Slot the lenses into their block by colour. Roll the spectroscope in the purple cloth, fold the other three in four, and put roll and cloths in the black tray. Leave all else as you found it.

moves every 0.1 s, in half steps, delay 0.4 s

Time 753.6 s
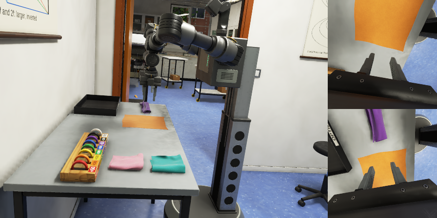C515 R481577654500600500599500510043e479484710 L486577595500600500600500509042e505484542

hold
R500520500 L500520500 B500500500
R499542497 L498542499
R498552495500502500500 L497552497
R496550494 L495550496
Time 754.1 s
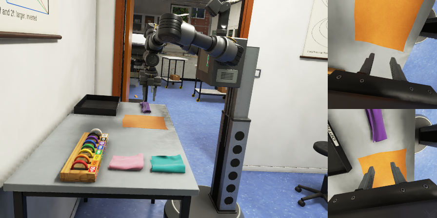C515 R481577654500600500599500510043e479484710 L486577595500600500600500509042e505484542

R500550496 L497550497500502500500
R502550496 L498548499
R500548496 L498548499
R497550497500502500500 L498550499
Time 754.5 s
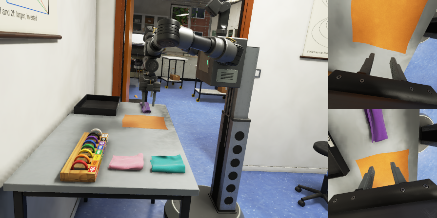C515 R480586653500600500600500509043e478490708 L486586594500600500600500509042e504490542

R498550495 L497550497e494532508
R500546496e500532489 L497546497
R499528497e498514495 L498528499
hold
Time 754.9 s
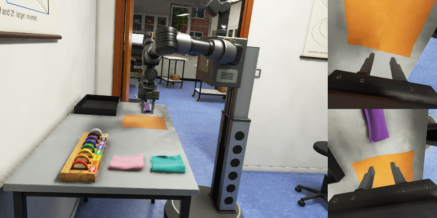C515 R480596652500600500600500509043e477498706 L485596594500600500600500509042e502498543

hold
hold
hold
R500500500
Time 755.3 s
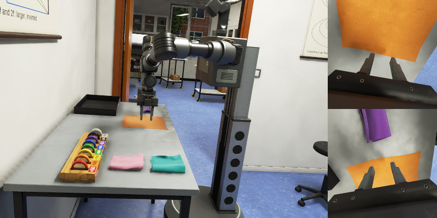C515 R480604651500600500600500508043e477505704 L485604594500600500600500508042e501504544

R500506500 L500506500
R502518501 L500518500
R502528501 L500528500
R500530500499502502500 L500530500500502500500
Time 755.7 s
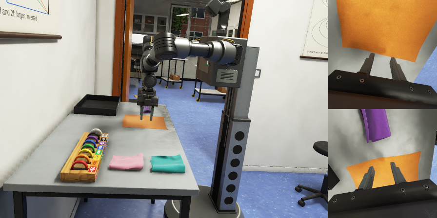C515 R480604651500600500600500508043e477505704 L485604594500600500600500508042e501504544

R498530499 L500530500
R500530500 L500528500
R502524501 L500522500
hold
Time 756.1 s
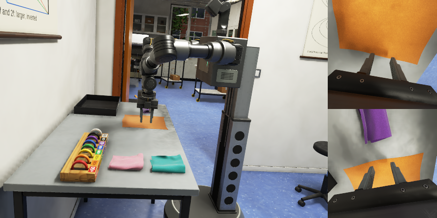C515 R480609651500600500600500508043e477507704 L485609594500600500600500508042e501507544

hold
hold
R500500500
L500500500
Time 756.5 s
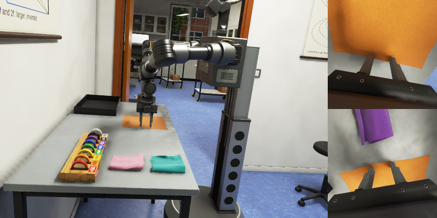C515 R480614651500600500600500508043e477512703 L484614594500600500600500508042e501511545

R500506500 L500506500
R500510500 L500512500
R500510500 L500512500
R500506500 L500508500
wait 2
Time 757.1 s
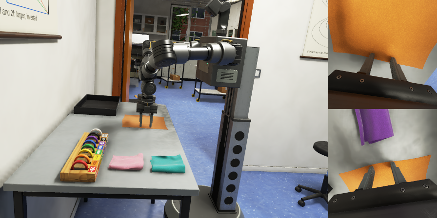C515 R480615651500600500600500508043e477513703 L484614594500600500600500508042e501512545

L500506500
R500506500500500500496 L500506500500500500496
hold
R500504500
R499504502500500500497
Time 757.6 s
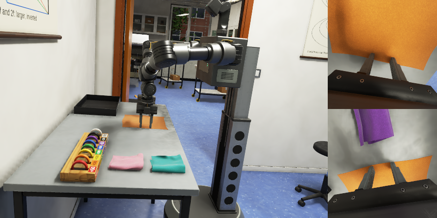C515 R480615651500600500600500508043e477513703 L484615594500600500600500508042e501513545

R497504501500500500490
hold
R498504499500500500509
hold
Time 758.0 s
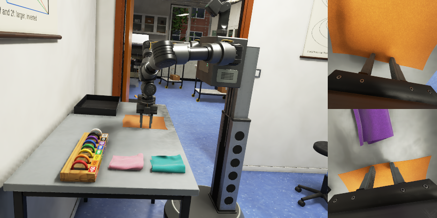C515 R480615651500600500600500508037e477514703 L484615594500600500600500508039e501513545

hold
hold
hold
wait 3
R499506502500500500496 L500506500500500500496
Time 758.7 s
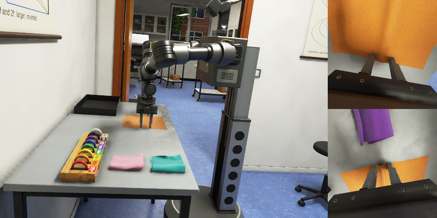C515 R480615651500600500600500508029e477514703 L484615594500600500600500507039e501513545

hold
hold
R498504499
R498504499500502500496 L500506500500500500495
hold
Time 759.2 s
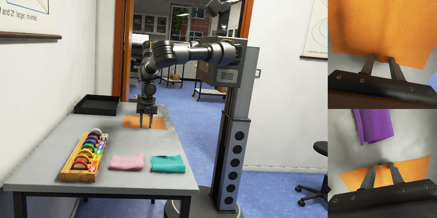C515 R480615651500600500600500508034e477514703 L485615594500600500600500507038e501513545

R499506502500500500495 L501506498500500500496
hold
R499504502500500500496 L500506500500500500495
hold
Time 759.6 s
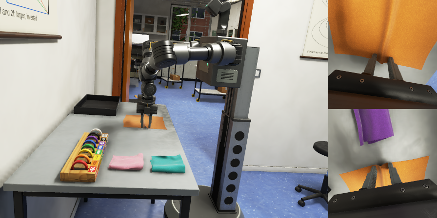C515 R480615651500600500600500507030e477514703 L485615594500600500600500507030e501513545

R497506501502500501496 L498506499500500500496
hold
R499506502500500500495 L500506500500498500496
hold
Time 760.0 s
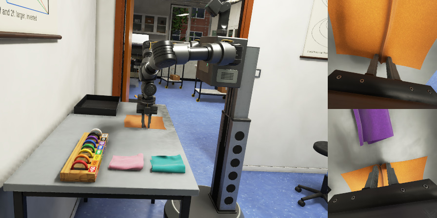C515 R480615651500600499600500508022e477514703 L485615594500600500600500507022e501513545

R497504501500500500493 L498506499500500500493
R497504501500500500493 L498508499500500500493
R500506500500500500495 L501506498
hold
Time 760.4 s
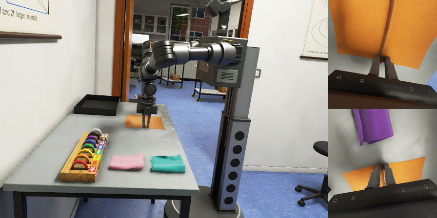C515 R480615651500600500600500508013e477514703 L485615594500600500600500508014e501513545

L501506498500500500495
hold
R500504500
hold
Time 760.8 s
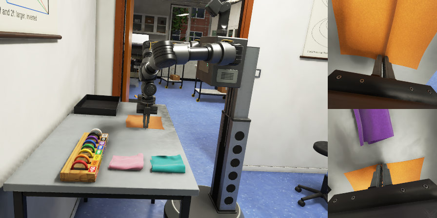C515 R480615651500600500600500508004e477514703 L485615594500600500600500508005e501513545

hold
hold
R500506500
hold
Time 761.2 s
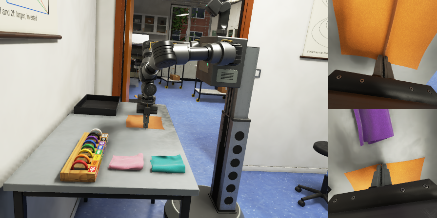C515 R480615651500600500600500508002e477514703 L485615594499600500600500508002e501513545

hold
R500504500 L500508500
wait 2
R496494500 L498496499
R492484499 L494486498
R487472499 L490474498
R489466500 L489464500499500497500
R487462499 L489462500
R486464498 L487466499500500500500
R479470498502500501500 L479470498499500502500
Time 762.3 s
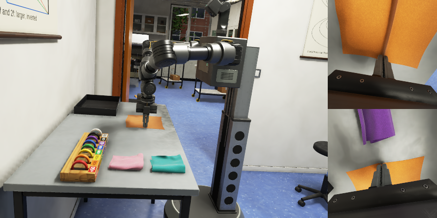C515 R479613651500600500600500508002e477512703 L484613593500600500600500508002e501512545

R474474495501500503500 L473472497498500504500
R471476496500500504500 L469474496499500506500
R468476497499500506500 L468476497499500506500
R468476497499500506500 L468478497499500506500
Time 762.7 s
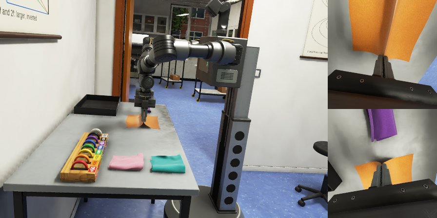C515 R476605651500600500600500508002e477507704 L481606593500600500600500508002e501506545

R468478497499500506500 L468478497499500506500
R467476497499500506500 L467476497499500506500e499476508
R467476497499500506500e502476496 L468476497499500506500e499478508
R467478497499500506500 L467476497499500506500
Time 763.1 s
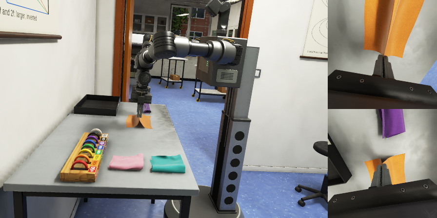C515 R469600650496600500600504508002e477503704 L474600593497600500600503508002e501502545

R467478497499500506500 L467478497499500506500
R467482497499500508500 L467482497499500508500
R464480498498498510500 L465482496500500511500
R462482497499500513500 L463482495499498513500
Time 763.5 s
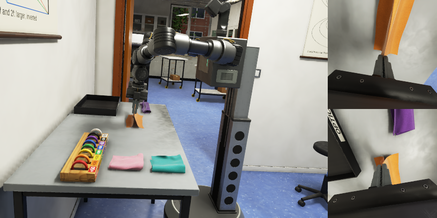C515 R462595650492600500599508508002e477499703 L467595592492600499599508508002e500498546

R462482497499500513500 L463482495499498513500
R463484495499500513500 L462482497499500513500
R462484497499500513500 L462482497499500513500
R464484498499500513500 L465484496499500513500
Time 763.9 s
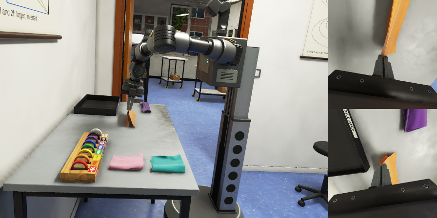C515 R454591649486599499599514508002e478496703 L459591591486599499599514508002e500496547

R467484497499500513500 L468486497499500513500
R479492498 L481492498499500508500
hold
hold
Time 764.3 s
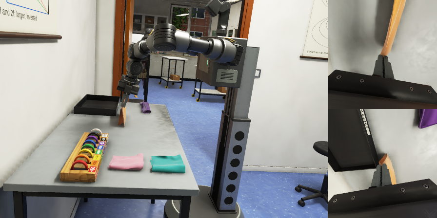C515 R446587648477597498597523508002e478494702 L451587590477597498597523508002e500494547

hold
R502498501
R502500501
R503504499499500506500 L504506500498500504500
